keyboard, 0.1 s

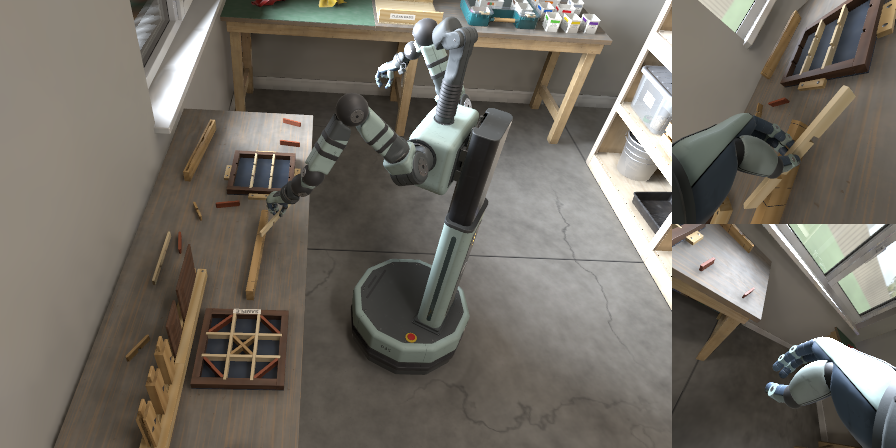R 271 1071 1960, 0 100 0, -87 0 49, 16, tips 13 25 104, 20 53 105, 5 54 105, -8 34 55. L -115 1191 1276, 0 100 0, 87 0 -49, 3, tips 13 -31 104, 20 -47 105, 5 -47 105, -9 -36 47. Base. Camera 1277, 5 69 72, 100 -7 0

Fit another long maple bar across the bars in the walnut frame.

L> a6 w19 e4 x3
